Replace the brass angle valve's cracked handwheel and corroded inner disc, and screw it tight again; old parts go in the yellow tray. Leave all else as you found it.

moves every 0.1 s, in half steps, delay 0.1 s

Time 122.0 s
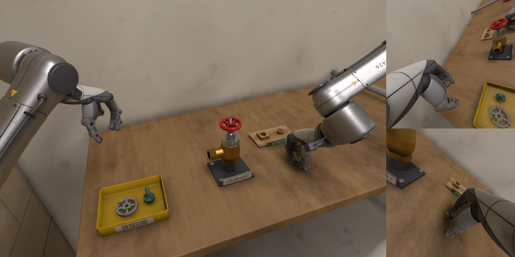C533 R570630386501600500472500596002t517537622i519563623m507547578r489544569e643527377 L441583376500600500462500408039t514477634i525422635m507421635r489456571e410581283

Rt501509498i501492497m500500497r500500497
R503498499t501508498m500500497r500500497
R503494499t501508498m500500497r500500497
R501482498t500508497m500500497r500501497
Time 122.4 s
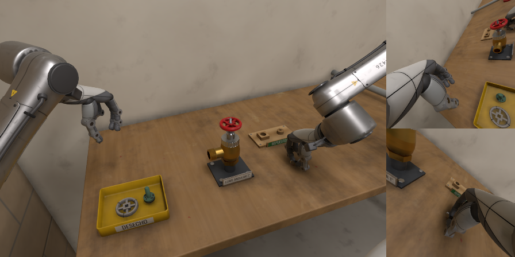C533 R570630386501600500472500596001t518538622i519563624m507547574r489544566e644527377 L441583376500600500462500408039t514477634i525422635m507421635r489456571e410581283

R501468498
R495450498500498500500t501508497m500500497r500501497
R486436498
R469420497t501508497m500500497r500501498e495452472
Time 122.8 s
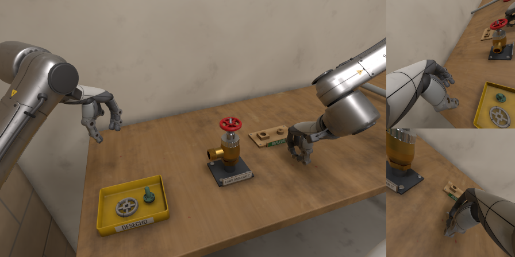C533 R569623386500600500472500596001t518538622i519563624m507547571r489545562e646523374 L441583376500600500462500408039t514477634i525422635m507421635r489456571e410581283

R451410496e480448471
R437404494t501508497m500501498r500502499e467450475
R433404495e464456478
R433404495e460458481
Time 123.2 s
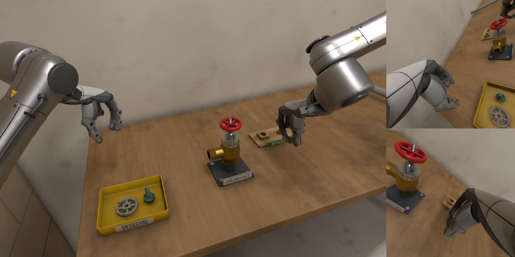C533 R559604386501600500472500596001t518538622i519563624m507548568r489547560e643513368 L441583376500600500462500408039t514477634i525422635m507421635r489456571e410581283

R433406495e460462482
R424416495e447468488
R413428495e432474490
R402452494e414482497
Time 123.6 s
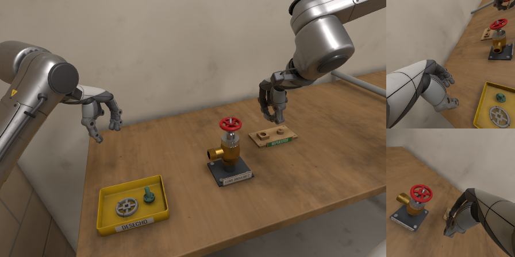C533 R544586385501600500472500596001t518538622i519563624m507548568r489547560e634505365 L441583376500600500462500408039t514477634i525422635m507421635r489456571e410581283

R394474493e401490502
R405492493e408498506
R426500494e427504503
R460502496e460504502
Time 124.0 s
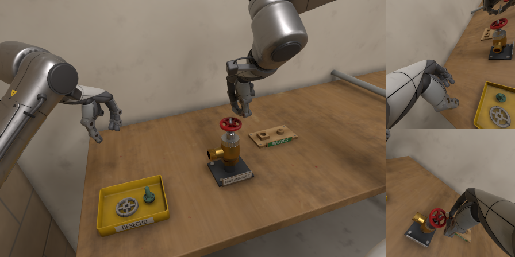C533 R523581384501600500472501596001t518538622i519563624m507548568r489547560e615502364 L441583376500600500462500408039t514477634i525422635m507421635r489456571e410581283

R486502496e487502501
hold
hold
hold
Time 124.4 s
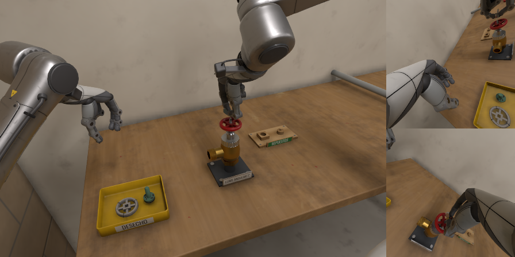C533 R520581384501600500472500596001t518538622i519563624m507548568r489547560e609503364 L441583376500600500462500408039t514477634i525422635m507421635r489456571e410581283

R504504502
R504508502499500502500
R504512500
R503512499t500508497
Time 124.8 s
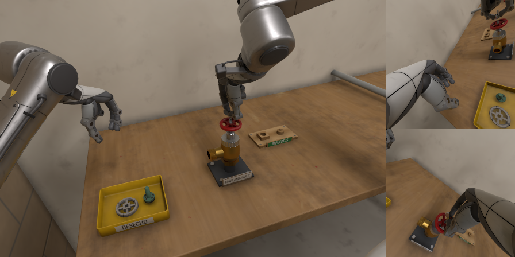C533 R520582384500600500472500596001t518538622i519563624m507548568r489547560e609503365 L441583376500600500462500408039t514477634i525422635m507421635r489456571e410581283

R503512499
R503512499
R503512497
R503512497
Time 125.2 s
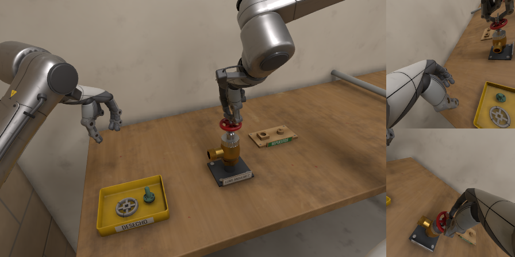C533 R520585384500600500472500596001t518538622i519563624m507548568r489547560e609504366 L441583376500600500462500408039t514477634i525422635m507421635r489456571e410581283

R503512499t500508497
R503510499t500508498
Rt500508498
hold
R503500499t500508497
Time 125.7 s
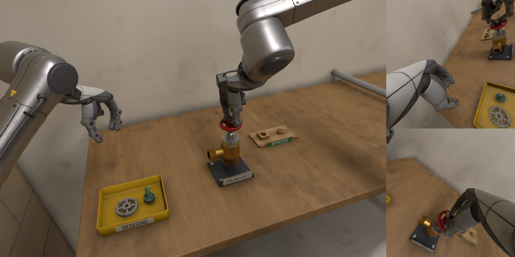C533 R520586384500600500472500596001t518538622i519563623m507548568r489547560e609505366 L441583376500600500462500408039t514477634i525422635m507421635r489456571e410581283

Rt500508497
Rt500508497
Rt500508497
Rt500508497
Rt500508497
R503502499500502500500t500508497
R503502497502516501500t500508498
R503502497502534501500
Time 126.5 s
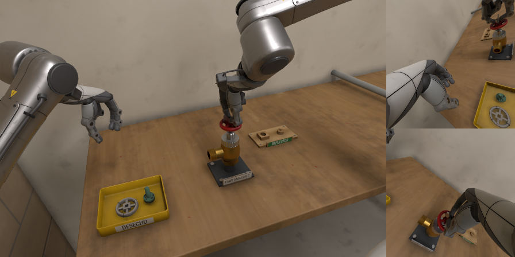C533 R520586384500600500472500596001t518538622i519563623m507548568r489547560e608505366 L441583376500600500462500408039t514477634i525422635m507421635r489456571e410581283

R502502496500550500500
R502502496500556500500t500508497
R503502497500552500500t500508497
R503502497500542500500t500506498i501494497
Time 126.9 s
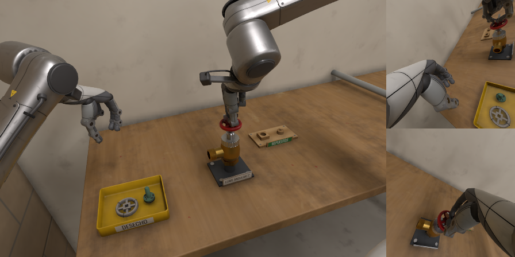C533 R520586384500600500502500600001t518538622i519563623m507548568r489547560e600503363 L441583376500600500462500408039t514477634i525422635m507421635r489456571e410581283

R503502497500524500500t500502499i500498499
Rt500499500i500501500
hold
R503500497500498500500t500499500
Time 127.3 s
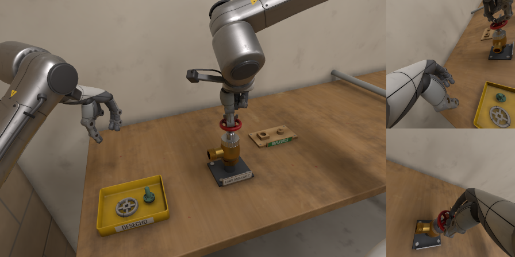C533 R520586384500600500521500598002t518538622i519564623m507548568r489547560e595502361 L441583376500600500462500408039t514477634i525422635m507421635r489456571e410581283

R503498497500494500500t500499500i500501500
R503494499500490500500t499497500i499503500
R503492499500486500500t499494500i499507499m500499504r500499503
R503488499500484500500t499491500i499510499m500498507r500497506e518494499
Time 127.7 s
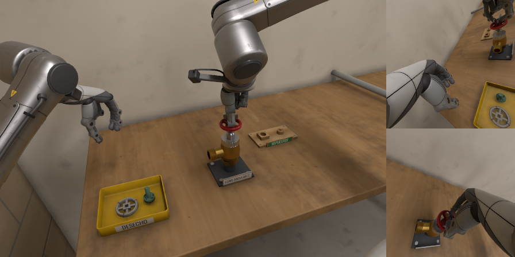C533 R520586384500600500516500599007t517535622i518567624m507548568r489547560e596502361 L441583376500600500462500408039t514477634i525422635m507421635r489456571e410581283

R503488499500482500500t498489500i499510500m500499509r500497507e519492497
R501486498500482500500t498488500i499510500m500500507r500498507e522496501
R503486499500482500500t498488504i499510504m500501505e522500505
R503488499500482500500t497488507i499510507r500500503
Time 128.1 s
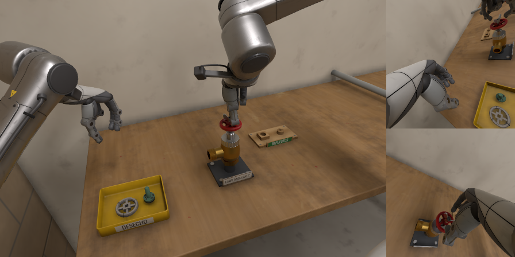C533 R520583384500600500503500600026t515521622i517580623m507547578r489543569e600501361 L441583376500600500462500408039t514477634i525422635m507421635r489456571e410581283

R503492499500484500500t497488509i500507508
R502494495501486503500t498490508i500507508
R505498483t498493505
R509502469500496500500t499497502i500506503
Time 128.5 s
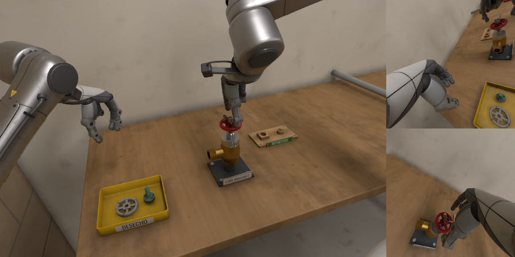C533 R520581383500600501492499600047t511507633i516593634m507547580r489544571e603501362 L441583376500600500462500408039t514477634i525422635m507421635r489456571e410581283

R510502463t500498500
R512502464t500500499i500502500
R516502474
R521502481
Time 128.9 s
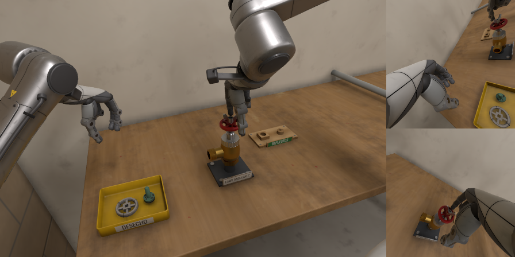C533 R522582376500600501491499600051t511505634i516597636m507547580r489544571e604500361 L441583376500600500462500408039t514477634i525422635m507421635r489456571e410581283

R522500479t500500501
R515500470
R500500461e488486484
R484500458
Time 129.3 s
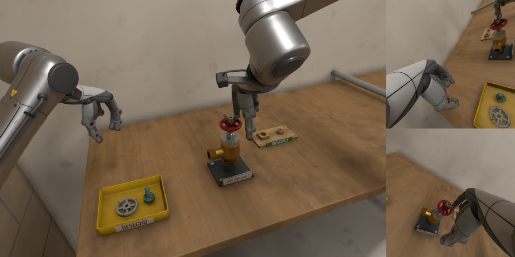C533 R525582372500600501492499600052t511505634i516599635m507547580r489544571e606498359 L441583376500600500462500408039t514477634i525422635m507421635r489456571e410581283

R467500470i500496500
R456500492
R461502520i501497500
R475502537
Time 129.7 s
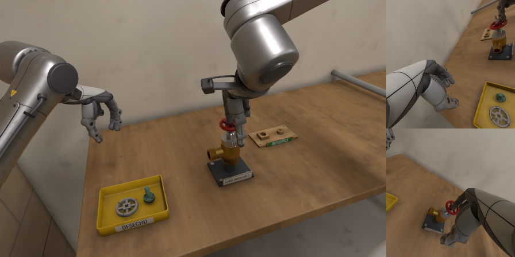C533 R518582368500600500492500600050t511505634i515595635m507547580r489544571e599497357 L441583376500600500462500408039t514477634i525422635m507421635r489456571e410581283

R502502546i501501501
R524500541
R542500523i501504500
R549500502
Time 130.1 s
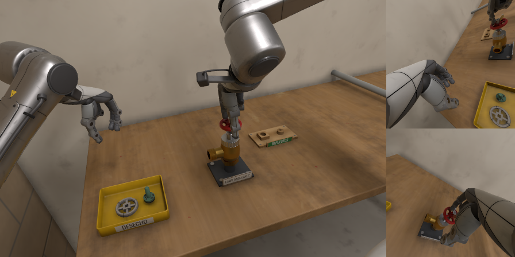C533 R518582376500600500491500600049t511505634i517593636m507547580r489544571e600500360 L441583376500600500462500408039t514477634i525422635m507421635r489456571e410581283

R543500477i499504499e531486489
R528500460e511482481
R502500451i498499500
R480500456i499497500
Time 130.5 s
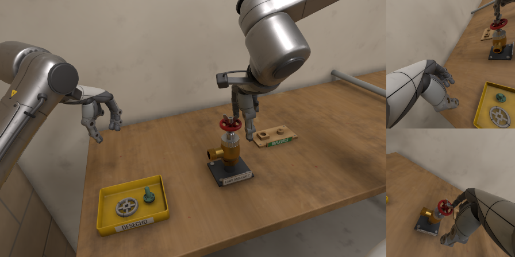C533 R525582372500600501491499600053t511505634i517601635m507547580r489544571e606498359 L441583376500600500462500408039t514477634i525422635m507421635r489456571e410581283

R460502476i499495501
R454500500
R464500523i501496501
R481500540
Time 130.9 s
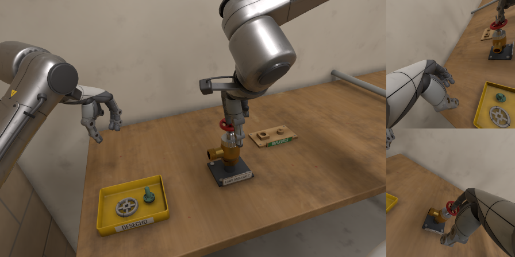C533 R517582368500600500492500600050t511505634i515595636m507547580r489544571e599497357 L441583376500600500462500408039t514477634i525422635m507421635r489456571e410581283

R507502544
R527500538i501502499
R545500517i501504499
R550500496i500505499e540490498
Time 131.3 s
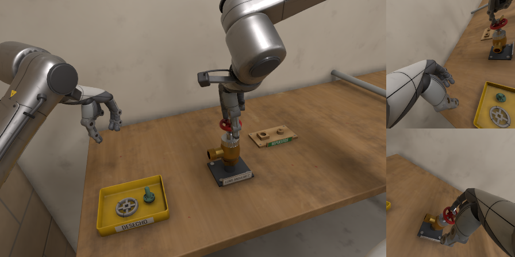C533 R519583376500600500491500600048t511505634i517592636m507547580r489544571e600500360 L441583376500600500462500408039t514477634i525422635m507421635r489456571e410581283

R541500472i499504500e527484488
R524500456e507484484
R497502453i498499500
R474500460i499496500
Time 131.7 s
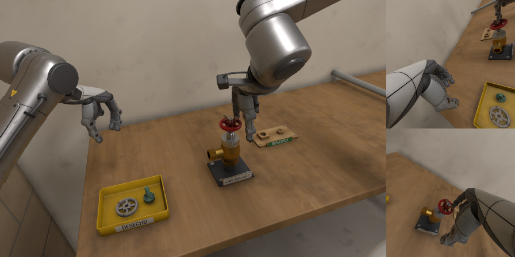C533 R525583371500600501491499600053t511505634i517601635m507547580r489544571e606498359 L441583376500600500462500408039t514477634i525422635m507421635r489456571e410581283

R459500480i500495500
R455500502i501495501
R467502529
R485502544
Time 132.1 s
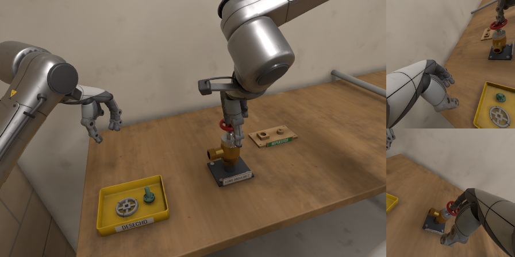C533 R517583368500600500492500600050t511505634i515595635m507547580r489544571e598498357 L441583376500600500462500408039t514477634i525422635m507421635r489456571e410581283

R511502544
R533500534i501502500
R547500512i500504500e542494503
R548500490i500504499
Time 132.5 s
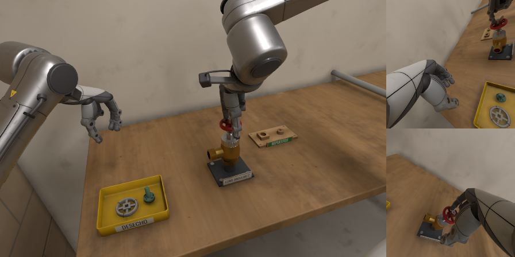C533 R519583376500600500491500600049t511505634i517593636m507547580r489544571e601500360 L441583376500600500462500408039t514477634i525422635m507421635r489456571e410581283

R536500468i499503499
R517500455
R491500455i498498500
R470500463i499496501
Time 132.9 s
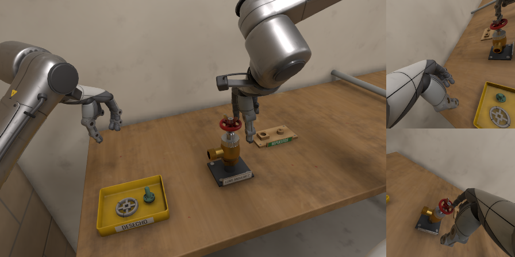C533 R525583370500600501492499600053t511505634i516601635m507547580r489544571e606498359 L441583376500600500462500408039t514477634i525422635m507421635r489456571e410581283

R459500484i500495501
R457500508i501494501
R471502531
R492502544i501499500
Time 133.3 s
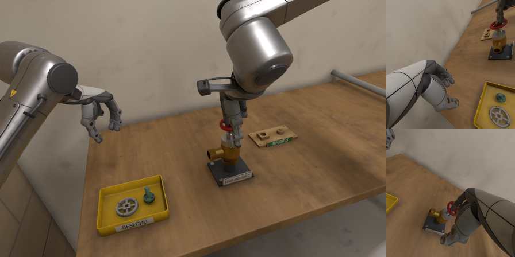C533 R517583369500600500492500600049t511505634i515594636m507547580r489544571e598498357 L441583376500600500462500408039t514477634i525422635m507421635r489456571e410581283

R513500541i501501500e519506512
R525500528i501503500
R520500513i501505500
hold
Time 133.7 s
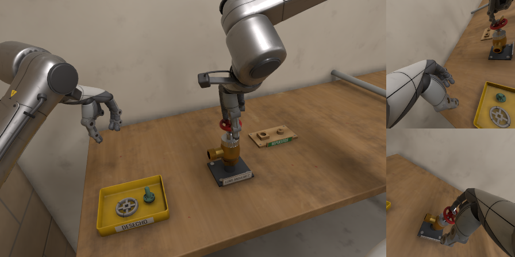C533 R518583376500600500491500600049t511505634i517593636m507547580r489544571e600500360 L441583376500600500462500408039t514477634i525422635m507421635r489456571e410581283

Ri499505499
hold
hold
Ri498503500
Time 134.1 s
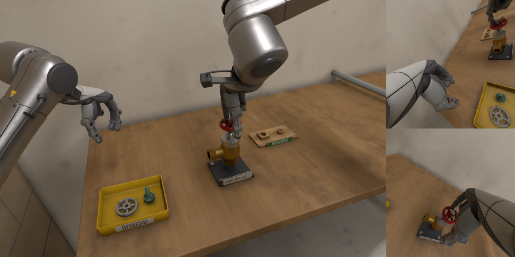C533 R519583376500600500491500600051t511505634i517597635m507547580r489544571e601500360 L441583376500600500462500408039t514477634i525422635m507421635r489456571e410581283

hold
R507500499
R516500498i499501499
R520500498i499500499
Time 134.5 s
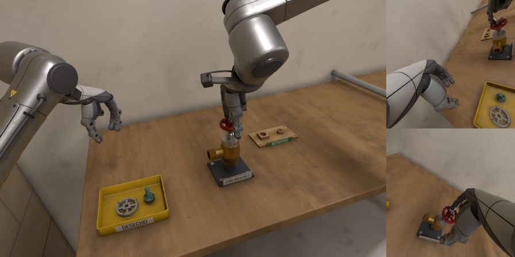C533 R519583376500600500491500600051t511505634i516598636m507547580r489544571e601500360 L441583376500600500462500408039t514477634i525422635m507421635r489456571e410581283

hold
Ri499499500
hold
hold
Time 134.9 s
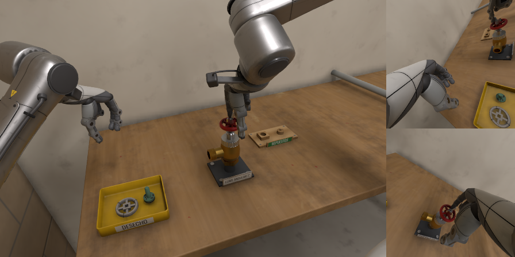C533 R521583376500600500491500600051t511505634i516598635m507547580r489544571e603500360 L441583376500600500462500408039t514477634i525422635m507421635r489456571e410581283

R505498498i499498501
R509498495i500498501
R513500495
R514500493i500497500
